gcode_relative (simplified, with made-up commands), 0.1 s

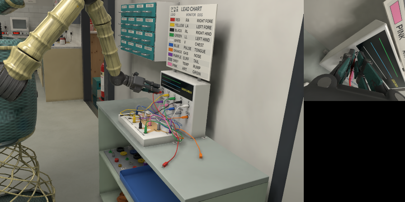R 822 -166 941, 93 -26 -28, -4 -79 62, 11. Base. Camera 56 -1498 1328, 47 84 -29, 88 -47 4

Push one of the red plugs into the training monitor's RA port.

G91 G1 X1.2 Y0.3 Z0.1 A-0.1 B0.1 C-0.2 S0.0
